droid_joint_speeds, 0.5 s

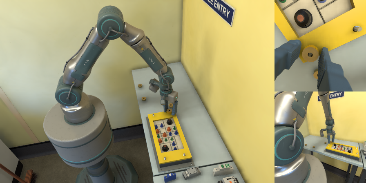R joints 22 35 116 0 29 -49, 481 -178 63, 1 0 -100, -45 89 0, 38. Torso joints 234. Base. Camera 40 -889 973, 27 69 -67, 89 -45 -11

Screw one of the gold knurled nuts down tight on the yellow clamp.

[0.07, 0.00, 0.01, -0.01, 0.00, -2.12, 0.58, 0.000, 0.000, 0.000, 0.000]
